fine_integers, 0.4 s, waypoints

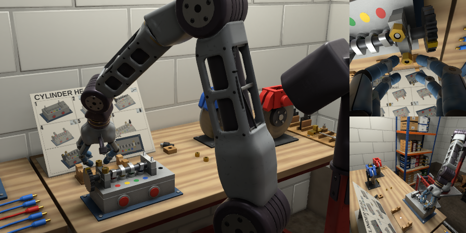R 661 -396 141, 12 -47 -88, 97 24 0, 28, tips 18 -22 146, 18 22 146, -18 22 146, -18 -21 147. Base. Camera 550 650 591, -11 -95 -30, -99 12 -1
66097,-39567,14081,16721,21361,-4296,2789,1831,-2158,14636,1842,2232,14604,-1842,2187,14649,-1842,-2146,14652,0,0,0

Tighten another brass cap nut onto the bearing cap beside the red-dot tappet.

66650,-39329,14102,10868,24299,-2840,2780,1831,-2217,14602,1842,2218,14605,-1842,2150,14668,-1842,-2152,14625,2,4,0
